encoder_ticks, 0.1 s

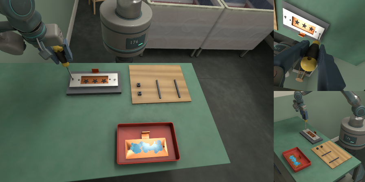R joints 53 37 81 -5 74 144, 365 -471 183, -19 12 -97, -27 -96 -7, 31. Torso joints 144. Base. Camera 818 -426 604, -41 33 -85, 47 88 11
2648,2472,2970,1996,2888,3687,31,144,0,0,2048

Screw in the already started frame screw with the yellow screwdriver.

2632,2462,2977,1969,2880,3572,22,144,0,0,2048
